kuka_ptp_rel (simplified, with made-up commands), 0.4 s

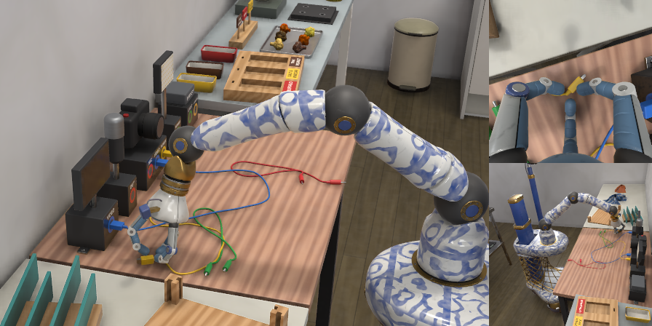R joints -25 47 -21 72 38 54 37, 664 200 15, 20 30 -93, 70 -71 -8, 22, tips 0 -19 133, 16 10 133, -17 10 133. Torso joints 410. Base. Camera 176 1529 989, 20 -86 -47, -97 -24 3

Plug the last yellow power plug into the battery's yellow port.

PTP_REL {A1 0.58, A2 -0.25, A3 1.12, A4 0.32, A5 -0.25, A6 -0.35, A7 -3.63}
GRIP(22.2)
